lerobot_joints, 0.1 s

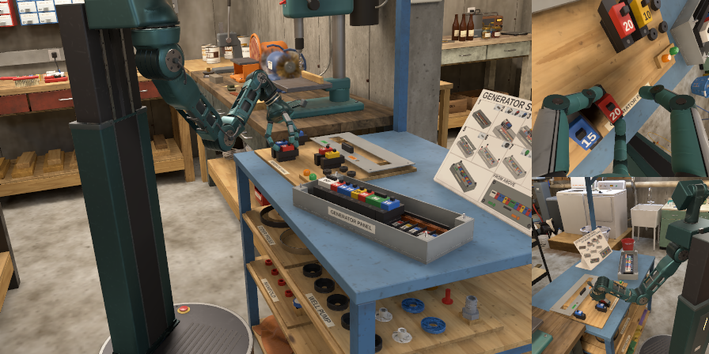R joints -75 32 99 -29 -105 159, 306 377 76, 38 -44 -81, -39 -87 29, 62, tips 0 -39 152, 35 20 153, -34 20 152. Torso joints 578. Base. Camera 888 -1246 576, -36 87 -34, 93 36 -6
{"j1.pos": -75.3, "j2.pos": 31.7, "j3.pos": 98.8, "j4.pos": -29.2, "j5.pos": -104.8, "j6.pos": 159.3, "grip.pos": 42, "thumb_x.pos": 0.0, "thumb_y.pos": -38.7, "thumb_z.pos": 152.4, "index_x.pos": 34.7, "index_y.pos": 20.0, "index_z.pos": 152.7, "middle_x.pos": -34.3, "middle_y.pos": 19.8, "middle_z.pos": 152.4, "t1.pos": 577.7, "forward.pos": 0.0, "left.pos": 0.0, "turn_left.pos": 0.0}

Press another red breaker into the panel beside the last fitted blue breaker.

{"j1.pos": -75.3, "j2.pos": 31.7, "j3.pos": 98.8, "j4.pos": -29.2, "j5.pos": -104.8, "j6.pos": 159.3, "grip.pos": 33, "thumb_x.pos": 0.0, "thumb_y.pos": -29.7, "thumb_z.pos": 152.4, "index_x.pos": 34.6, "index_y.pos": 20.1, "index_z.pos": 152.6, "middle_x.pos": -25.3, "middle_y.pos": 14.8, "middle_z.pos": 152.4, "t1.pos": 577.7, "forward.pos": 0.1, "left.pos": 0.0, "turn_left.pos": 0.0}
